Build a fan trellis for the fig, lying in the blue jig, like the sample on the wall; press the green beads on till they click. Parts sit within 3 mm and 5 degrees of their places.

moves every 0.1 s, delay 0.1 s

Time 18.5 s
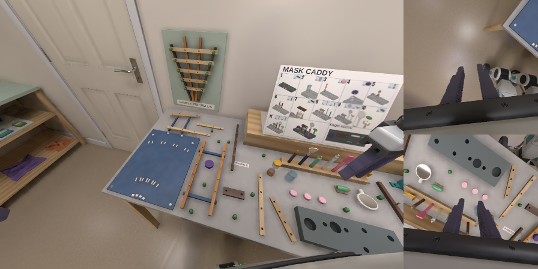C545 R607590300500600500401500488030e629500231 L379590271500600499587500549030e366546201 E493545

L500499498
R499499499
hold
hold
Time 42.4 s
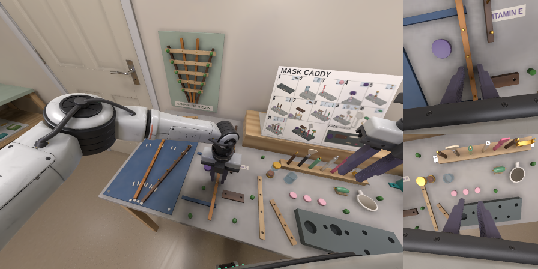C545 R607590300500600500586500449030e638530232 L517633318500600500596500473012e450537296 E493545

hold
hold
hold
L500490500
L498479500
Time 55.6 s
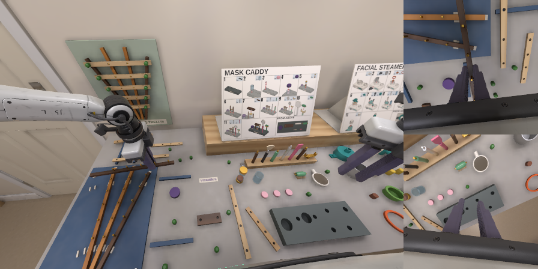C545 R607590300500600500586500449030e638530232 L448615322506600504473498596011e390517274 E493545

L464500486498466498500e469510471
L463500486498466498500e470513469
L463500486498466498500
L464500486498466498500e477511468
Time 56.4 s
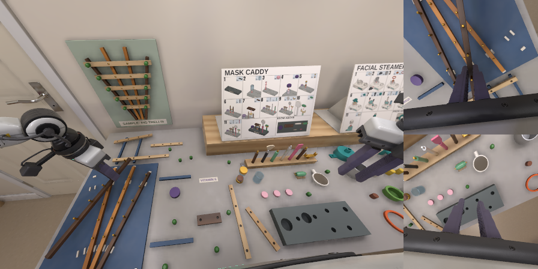C545 R607590300500600500586500449030e638530232 L416615310510599506403509524011e368527244 E493545

L463503486497466498500
L462507486497467497500
L464519487497474497500
L470531489497482499500
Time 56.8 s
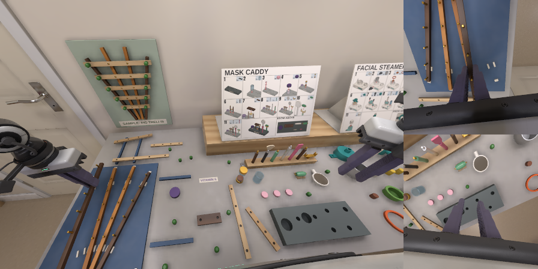C545 R607590300500600500586500449030e638530232 L398619303513599507405514471011e365532231 E493545

L483532495499491500500
L496525500
L501513501e500506504
L501504500
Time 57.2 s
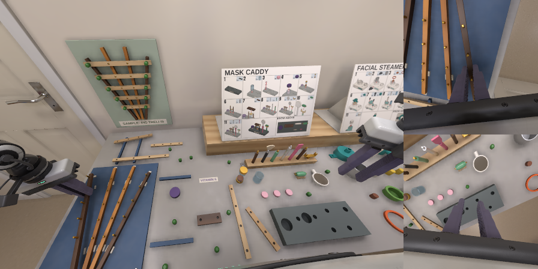C545 R607590300500600500586500449030e638530232 L394630302512599507408514464011e364535231 E493545

hold
hold
L500502500
L500505499499499500500
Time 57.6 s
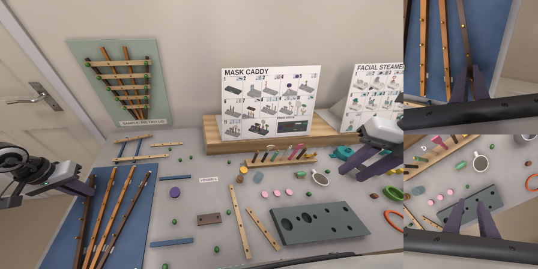C545 R607590300500600500586500449030e638530232 L394630302512599507408514464011e364535231 E493545

L500506498
L500504497498500499500
L498502497499501500500
L496502498499500502500
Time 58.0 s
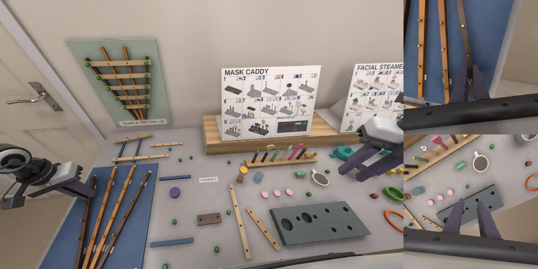C545 R607590300500600500586500449030e638530232 L393632301512599506408514463011e364535231 E493545

L497502499498500504500
L498503500497500506500
L500503500496500508500
L500502500497500509500
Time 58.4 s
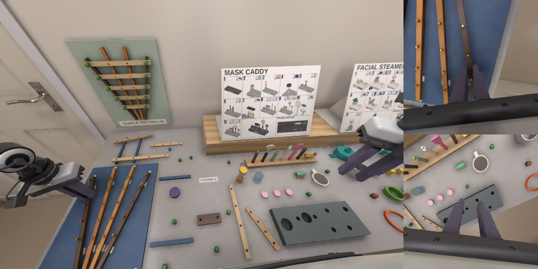C545 R607590300500600500586500449030e638530232 L393633301506600503407507463011e365534236 E493545

L500501500
L500500500499500501500
hold
hold
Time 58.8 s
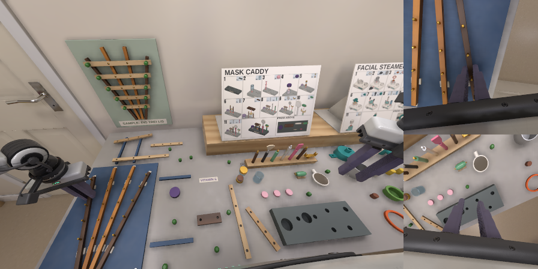C545 R607590300500600500586500449030e638530232 L393633301499600501407500463011e366534238 E493545

L500501500500500500519
hold
hold
hold
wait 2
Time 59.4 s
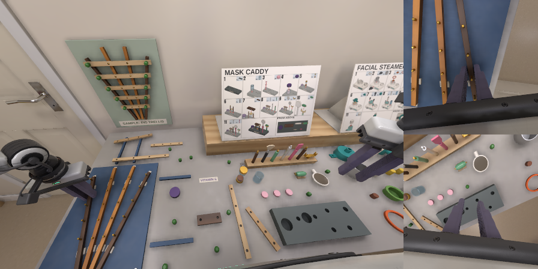C545 R607590300500600500586500449030e638530232 L393633301499600500407500463030e366534238 E493545

hold
hold
L500489500500500500493
L502476502500499500500
L510465509500493500500
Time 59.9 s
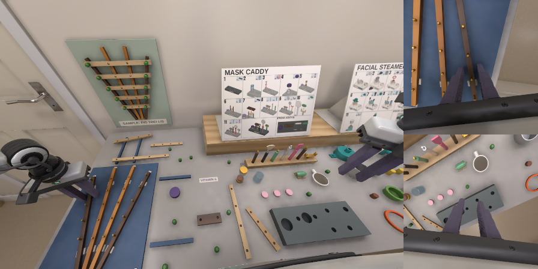C545 R607590300500600500586500449030e638530232 L393630301499600501407500462030e366533237 E493545

L518462517500485501500
L528471527499477501500
L537484535499470501500e519484547
L540493538500467501500
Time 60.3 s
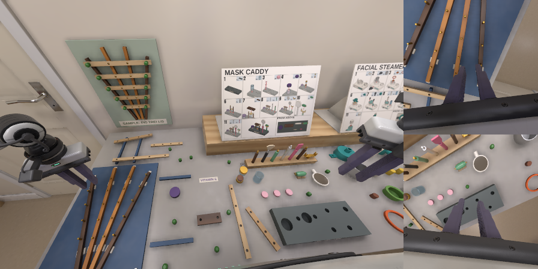C545 R607590300500600500586500449030e638530232 L405616312498600500425498434023e371528250 E493545

L541497539501467502500
L541500538501467501500
L541500539501467501500
L540502538502467501500
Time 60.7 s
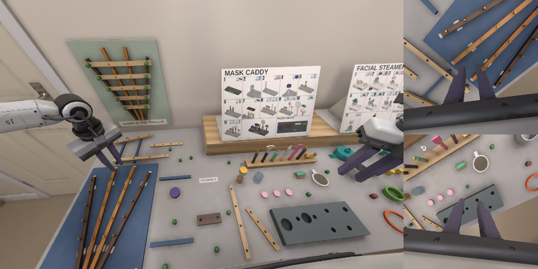C545 R607590300500600500586500449030e638530232 L421616327496600499460498408023e385526271 E493545

L540504538502467502500e543502538
L538510537502470502500e546505535
L534517534502475501500
L520523520502486500500
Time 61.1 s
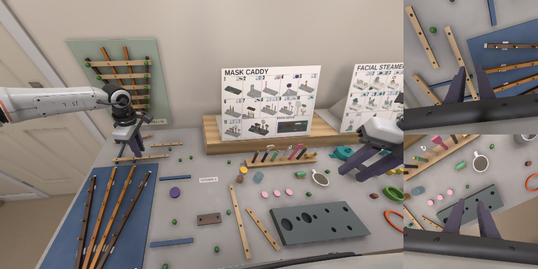C545 R607590300500600500586500449030e638530232 L438618344494600498506499400023e404529287 E493545

L505523507501495500500
L498514502
L499505501
hold
